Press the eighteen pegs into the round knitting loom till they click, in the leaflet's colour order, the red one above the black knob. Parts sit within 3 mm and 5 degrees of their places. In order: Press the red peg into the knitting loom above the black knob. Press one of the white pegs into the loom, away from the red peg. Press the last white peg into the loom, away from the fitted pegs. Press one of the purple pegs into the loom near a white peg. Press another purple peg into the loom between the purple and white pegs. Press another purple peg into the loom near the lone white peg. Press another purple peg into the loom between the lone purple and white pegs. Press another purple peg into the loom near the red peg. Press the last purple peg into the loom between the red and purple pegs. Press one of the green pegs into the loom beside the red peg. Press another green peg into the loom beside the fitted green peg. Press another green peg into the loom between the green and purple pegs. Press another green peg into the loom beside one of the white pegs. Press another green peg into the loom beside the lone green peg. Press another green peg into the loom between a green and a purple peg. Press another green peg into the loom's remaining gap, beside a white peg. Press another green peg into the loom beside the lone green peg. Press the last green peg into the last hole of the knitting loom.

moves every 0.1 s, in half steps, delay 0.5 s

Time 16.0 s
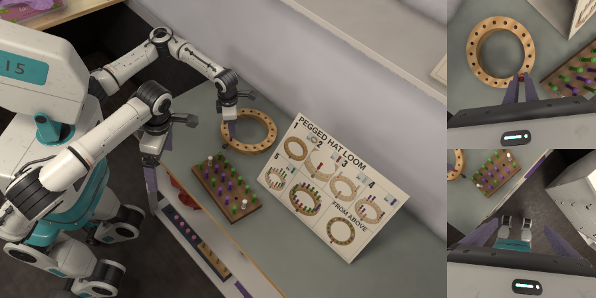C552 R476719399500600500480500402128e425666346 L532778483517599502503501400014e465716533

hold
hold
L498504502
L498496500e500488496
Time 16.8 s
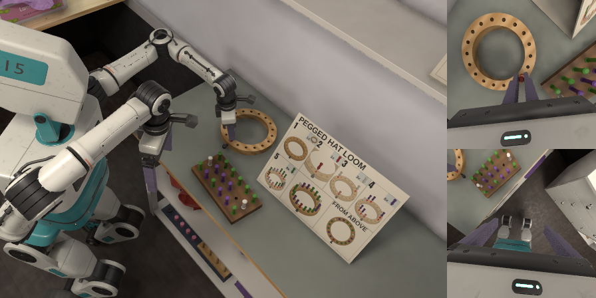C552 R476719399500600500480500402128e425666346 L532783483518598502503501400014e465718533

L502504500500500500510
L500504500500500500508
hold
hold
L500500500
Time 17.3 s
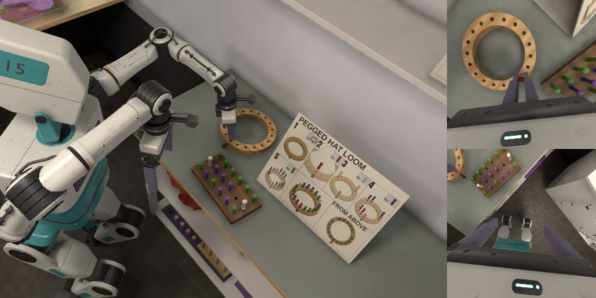C552 R476719399500600500480500402128e425666346 L532782483517599502503502400014e465716533

hold
hold
hold
L500476500
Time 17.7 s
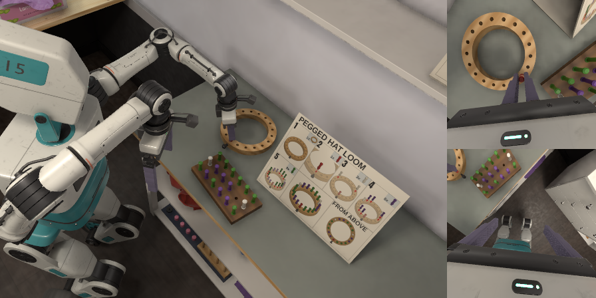C552 R476719399500600500480500402128e425666346 L532783483517599502503502400024e465717533

L498450498500502498500
L490442483499510496500
L478446465499518492505
L466462447499524490500
L458480434499526490500
L454496430497526492500e498492500
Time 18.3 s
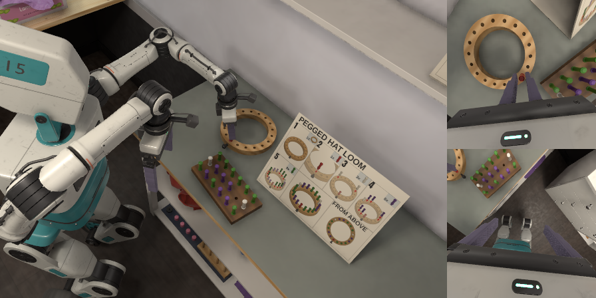C552 R476719399500600500480500402128e425666346 L532779483517598502503502400022e465716533

L454506430495526491500e500494498
L456514434495524491500e502500498
L461520441495522491500e504506497
L473520456497518494500e504506497
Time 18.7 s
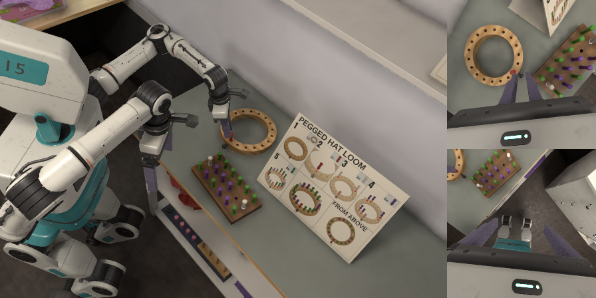C552 R476719399500600500480500402128e425666346 L526769474524597498488501401027e464713534

L483518472496512498500
L490512487498506500500
hold
hold
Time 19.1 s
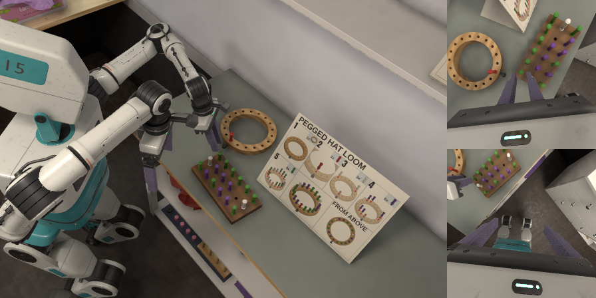C552 R476719399500600500480500402128e425665346 L516771459530595491470501405027e464712533

hold
L500522500
L500544500
L502544500
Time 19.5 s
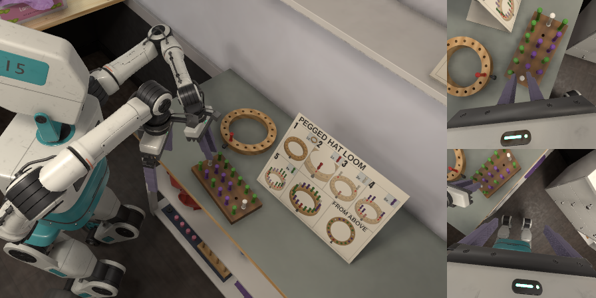C552 R476719399500600500480500402128e425666346 L513774454532594487462500407027e465713533

L502534500
L500518500
hold
L500500500
L500500500500500500473
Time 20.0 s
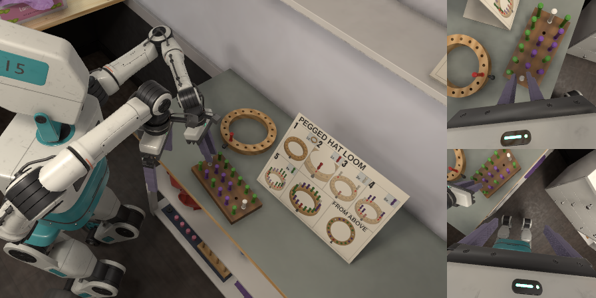C552 R476719399500600500480500402128e425666346 L513779454531594487462500407027e465715533

hold
hold
hold
hold
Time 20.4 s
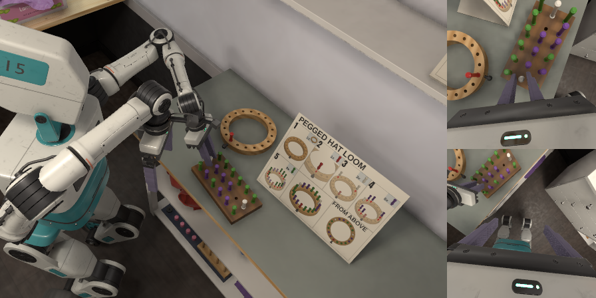C552 R476719399500600500480500402128e425666346 L513783454532594487462500407027e465717533

hold
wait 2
L500484500
L500464500
L500438500e494474499
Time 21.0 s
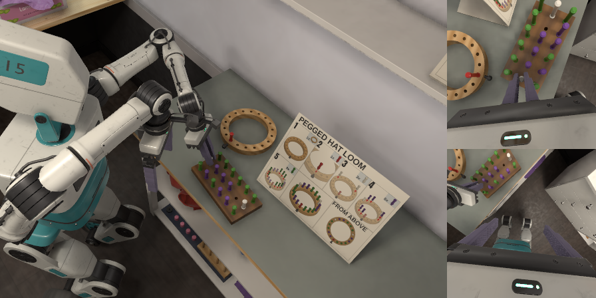C552 R476719399500600500480500402128e425666346 L513783454531594487462500407014e465717533

L504420502e495468495
L526424515500494500500e495472495
L552440533500486500500
L575458545500484500500
L586472553500482500500
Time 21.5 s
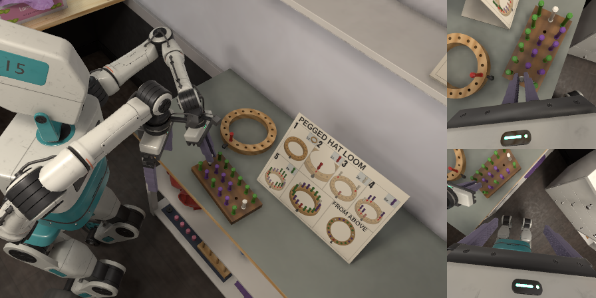C552 R476719399500600500480500402128e425666346 L513778454532594487462500407014e465716533

L592486558502482498500
L594494558502482498500
L596500558500482498500e519498478
L596506558500482498500e519496474
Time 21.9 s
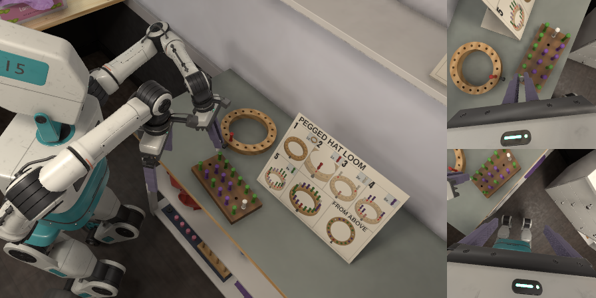C552 R476719399500600500480500402128e425666346 L521762459532594489469499405014e464710532

L594508558500482496500
L594512556502482496500
L588518553502484498500
L579520548502486498500
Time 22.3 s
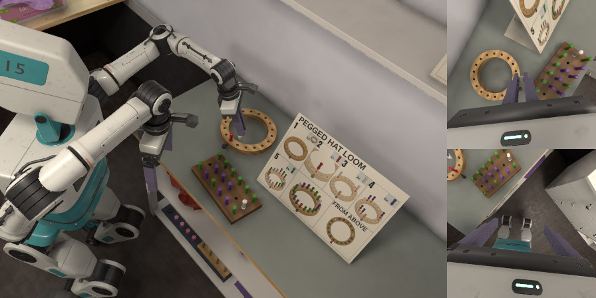C552 R476719399500600500480500402128e425666346 L541759472532594493482499402014e467710529

L560522536500488496500
L539520523500490496500
L521512513
hold
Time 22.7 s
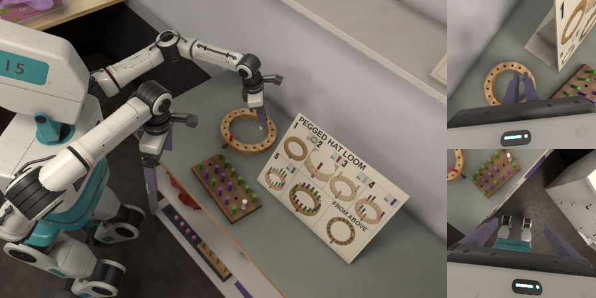C552 R476719399500600500480500402128e425666346 L562761484533594498495499400014e473710521

hold
hold
L500528500
L502554500498500500500
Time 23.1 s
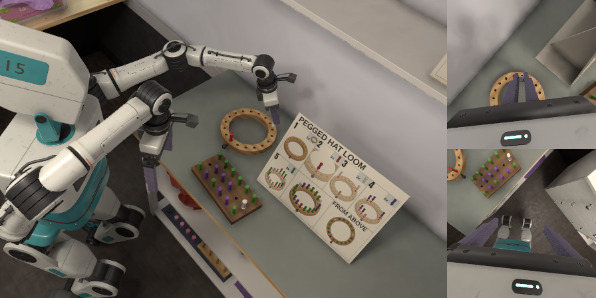C552 R476719399500600500480500402128e425666346 L573766491534594500503499400014e479714512

L502556500
L500544500498500500500
L498532500
L500524500e500502502
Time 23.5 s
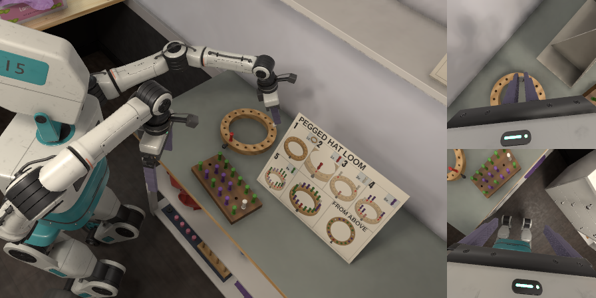C552 R476719399500600500480500402128e425666346 L573766491534594501503500400014e479714512

L500520500
L500520500
L498528502
L498530502
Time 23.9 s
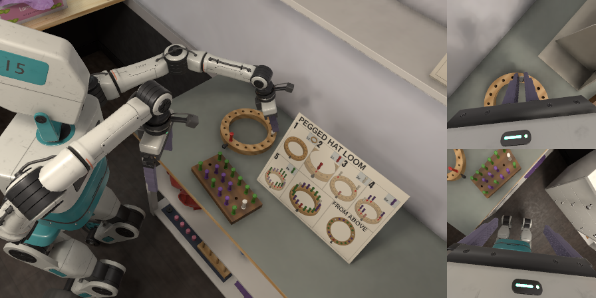C552 R476719399500600500480500402128e425666346 L573778491534594500503499400014e479719514

L498528502
hold
L498520502
hold
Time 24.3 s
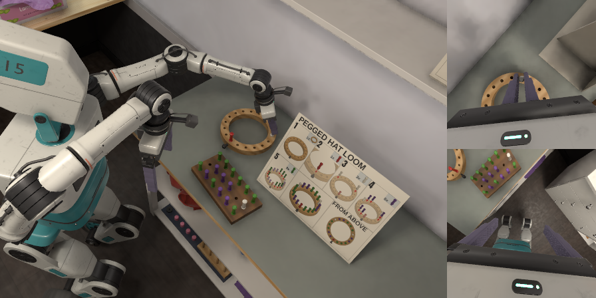C552 R476719399500600500480500402128e425666346 L573781491535594500503499400014e479720515

L498518502
L500508502
L500496500
L500494500
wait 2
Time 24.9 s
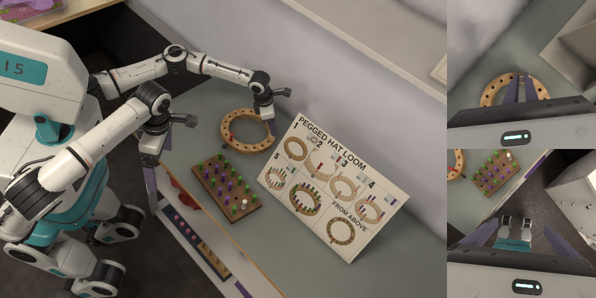C552 R475719399500600500480500402128e425666346 L573783491536593499503498400014e478721516

hold
L500502500
L500504500500500500510
L500504500500500500508
